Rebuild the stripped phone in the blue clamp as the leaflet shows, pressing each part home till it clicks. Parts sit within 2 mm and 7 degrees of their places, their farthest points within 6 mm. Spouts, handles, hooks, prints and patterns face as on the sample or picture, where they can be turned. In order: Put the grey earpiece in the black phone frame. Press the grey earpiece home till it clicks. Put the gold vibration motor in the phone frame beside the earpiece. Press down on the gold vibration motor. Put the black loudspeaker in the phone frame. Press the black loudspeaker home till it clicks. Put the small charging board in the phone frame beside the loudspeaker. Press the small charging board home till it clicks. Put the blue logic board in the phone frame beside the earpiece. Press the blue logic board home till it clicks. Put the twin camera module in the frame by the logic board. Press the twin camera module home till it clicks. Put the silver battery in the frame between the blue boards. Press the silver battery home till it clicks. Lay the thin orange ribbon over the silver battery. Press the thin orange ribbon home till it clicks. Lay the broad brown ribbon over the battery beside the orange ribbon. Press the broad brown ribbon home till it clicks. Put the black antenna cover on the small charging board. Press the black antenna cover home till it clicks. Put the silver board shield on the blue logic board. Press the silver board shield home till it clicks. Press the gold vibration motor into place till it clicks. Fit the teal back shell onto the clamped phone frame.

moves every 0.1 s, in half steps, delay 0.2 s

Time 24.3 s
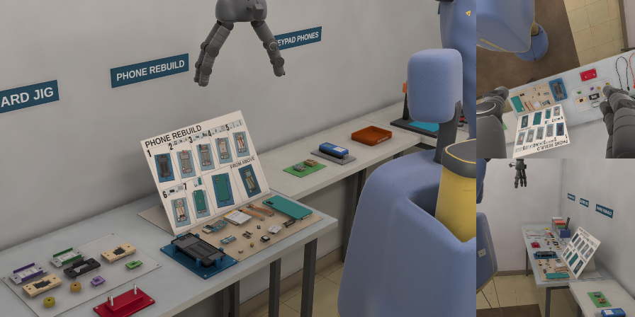C524 R504584568500600500407500462152t500408677i515590678m485590678e618537595

R502470499e501458489
R500476497e501470492
R502482496e500484500
R502490499e498494504
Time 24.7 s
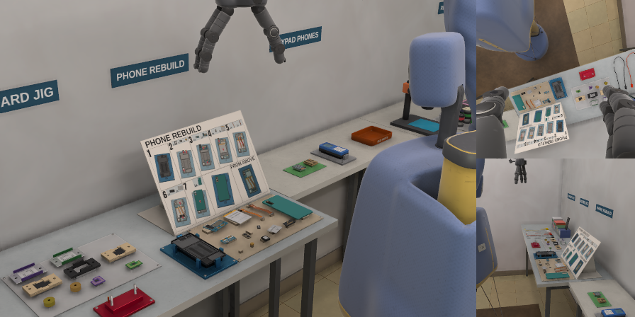C524 R504577568500600499407500462152t500408677i515590678m485590678e618528594

R503494500
hold
hold
hold
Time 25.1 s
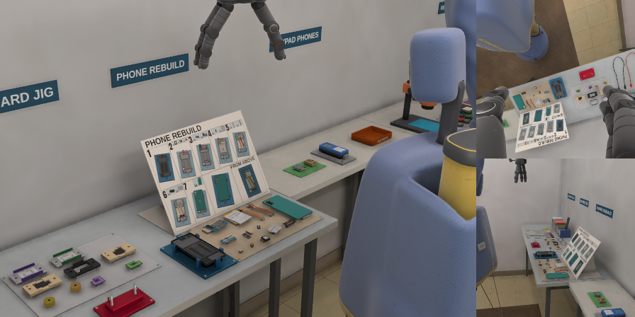C524 R504576568500600499407500462152t500408677i515590678m485590678e618525593

hold
R500498500500504500500
R500498503497508500500
R501498504497514500500
R501498507497518500500
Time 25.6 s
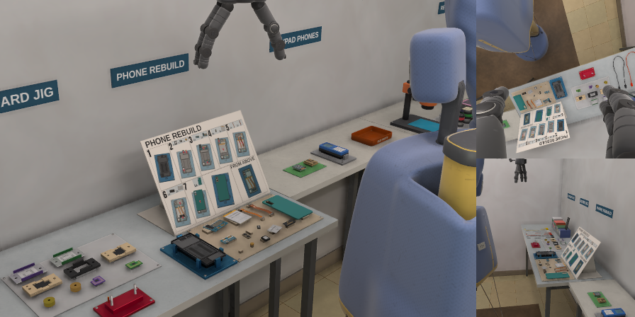C524 R504576568500600499407500464152t500408677i515590678m485590678e618525593

R501500507494522499500
R499500511494528499500
R498500517494534499500
R500500518493536498500
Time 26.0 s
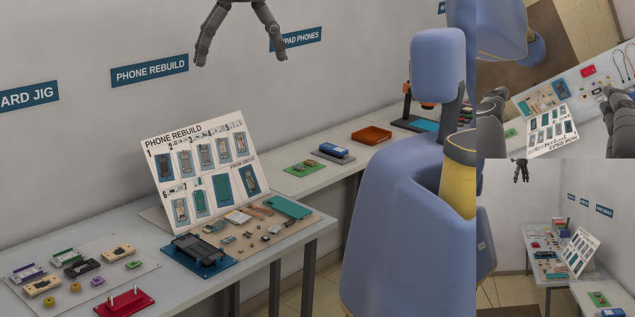C524 R504576570500600496402499479152t500408677i515590678m485590678e619525596

R499500521490540498500
R496502524490546498500
R494504528490550498500e509500524
R494504531489554496500
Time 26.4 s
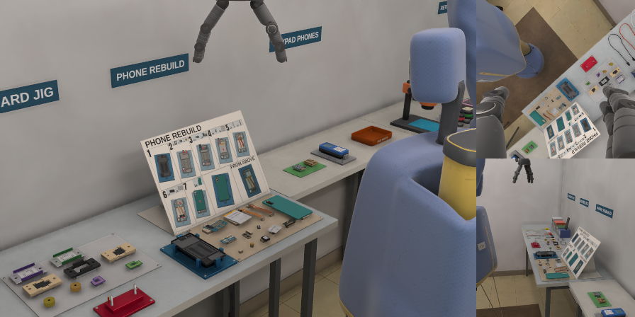C524 R503577575500599489400501508152t500408677i515590678m485590678e622525600

R493506536488558494500
R493508542488562494500
R491508546489566493500
R491510549488568492500
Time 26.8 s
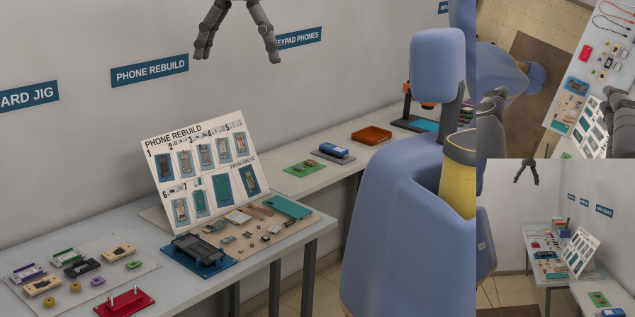C524 R501579583498598481413508549152t500408677i515590678m485590678e624525607

R489514553487572490500
R490516560486574489500
R490518567486576489500
R491522572486578489500e521502532
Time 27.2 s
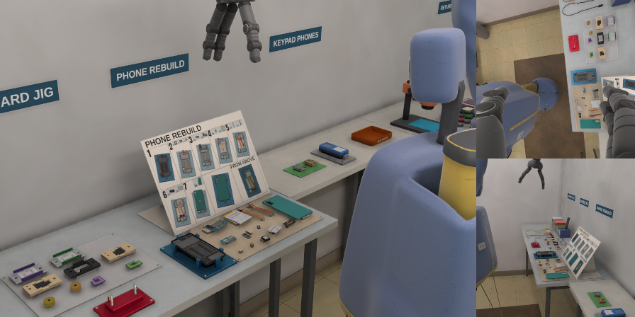C524 R499582595494596473451521585152t500408677i515590678m485590678e629525614

R491524574484580487500e520502530
R492528579485582484500
R497532585485582484500
R501538590483584483500
